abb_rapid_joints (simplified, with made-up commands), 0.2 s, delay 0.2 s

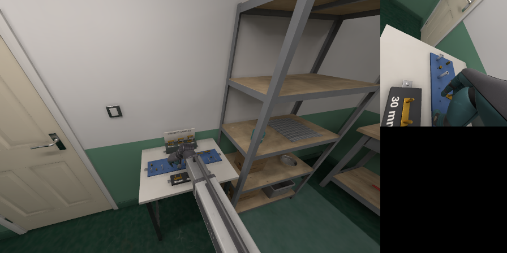R joints -25 91 106 21 -64 -56, 624 337 80, 13 -12 -98, 29 95 -8, 14, tips 16 25 120, 16 72 123, 6 36 85, -9 31 77, -18 32 69. Torso joints 581. Base. Camera 43 180 783, 84 8 -53, 9 -100 0
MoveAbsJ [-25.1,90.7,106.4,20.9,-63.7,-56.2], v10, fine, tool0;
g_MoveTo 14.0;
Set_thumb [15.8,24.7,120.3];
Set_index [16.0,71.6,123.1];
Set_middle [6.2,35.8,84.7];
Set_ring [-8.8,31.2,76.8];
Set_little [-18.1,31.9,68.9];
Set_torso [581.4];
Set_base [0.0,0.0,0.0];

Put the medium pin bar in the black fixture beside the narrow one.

MoveAbsJ [-28.3,90.9,128.8,5.8,-57.9,-21.6], v500, fine, tool0;
g_MoveTo 23.3;
Set_thumb [14.7,17.4,122.5];
Set_index [14.5,77.7,123.1];
Set_middle [6.2,36.8,86.7];
Set_ring [-8.8,31.2,77.8];
Set_little [-17.9,32.6,69.3];
